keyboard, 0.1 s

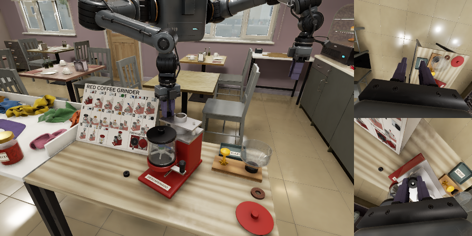R -35 355 715, 0 100 0, 86 0 51, 23. L 511 215 809, 0 100 0, -30 0 -96, 34. Base. Camera 1344, 0 47 88, 100 -1 0

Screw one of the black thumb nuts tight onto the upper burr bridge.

R> e6 z10
